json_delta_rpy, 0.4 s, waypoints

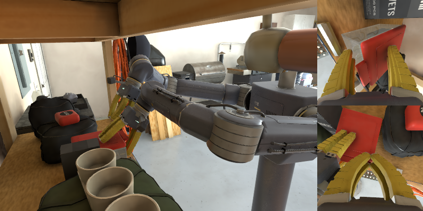R 753 -25 153, 53 25 -81, 43 -90 0, 0. L 755 66 84, 66 13 -74, 71 23 67, 88. Camera 681 708 436, -14 -94 -31, -99 16 -3

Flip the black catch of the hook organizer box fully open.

{"right": {"position": {"x": 3.3, "y": 1.4, "z": -1.0}, "rotation": {"roll": -0.2, "pitch": 0.1, "yaw": -0.1}}, "left": {"position": {"x": -1.2, "y": -0.7, "z": -12.0}, "rotation": {"roll": -0.3, "pitch": 1.2, "yaw": -0.1}, "grip": 0.71}}
